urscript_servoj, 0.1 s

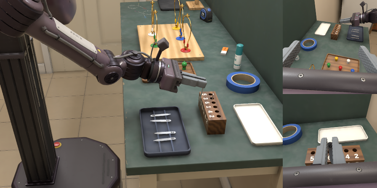R joints -6 96 -42 122 35 -27 -102, 521 -387 127, 95 -3 -30, -3 -100 1, 8. L joints 32 50 -10 118 -64 18 -120, 480 83 314, 25 -92 -29, -97 -24 -9, 110. Torso joints 711. Camera 308 -1204 615, 4 84 -53, 100 -6 -2
servoj([-0.1037, 1.6733, -0.7418, 2.1225, 0.6196, -0.4784, -1.7811]) # right
rq_move(236) # right
servoj([0.5548, 0.8802, -0.1792, 2.0660, -1.1153, 0.3133, -2.0862]) # left
rq_move(0) # left
set_torso([0.711])

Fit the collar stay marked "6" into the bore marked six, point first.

servoj([-0.1193, 1.4996, -0.7449, 2.0420, 0.7690, -0.3878, -1.9609]) # right
rq_move(241) # right
servoj([0.5536, 0.8805, -0.1785, 2.0663, -1.1148, 0.3138, -2.0865]) # left
